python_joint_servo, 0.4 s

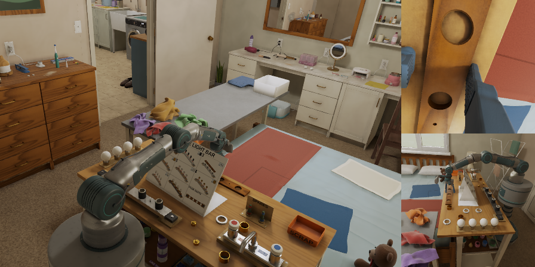R joints -3 74 43 0 57 94, 817 37 814, 12 0 -99, 99 -1 12, 73. Torso joints 187. Base. Camera -488 -788 1863, 72 52 -46, 62 -78 7
arm.servo_j([-0.049, 1.283, 0.744, -0.008, 0.988, 1.633])
arm.gripper.move(0.073)
torso.move(0.187)
base.move(0.000, 0.000, 0.000)

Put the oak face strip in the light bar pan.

arm.servo_j([-0.049, 1.274, 0.763, -0.009, 0.969, 1.634])
arm.gripper.move(0.046)
